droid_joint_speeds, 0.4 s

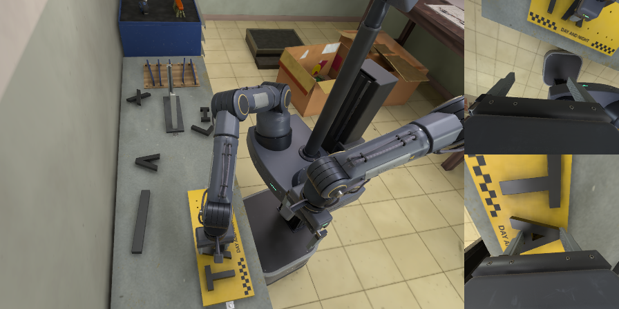R joints -32 76 16 59 -35 64 -16, 483 176 28, 0 0 -100, 97 -26 0, 71. L joints -11 -10 -12 120 -23 72 8, 295 288 240, 0 0 -100, 0 -100 0, 110. Torso joints 502. Base. Camera 680 485 919, -37 -54 -75, -88 46 11

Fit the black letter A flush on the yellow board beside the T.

[-0.01, -0.03, 0.01, 0.00, 0.01, 0.04, -0.01, 0.23, 0.00, -0.01, 0.00, 0.00, 0.00, 0.00, 0.01, 0.00, 0.000, 0.000, 0.000, 0.000]
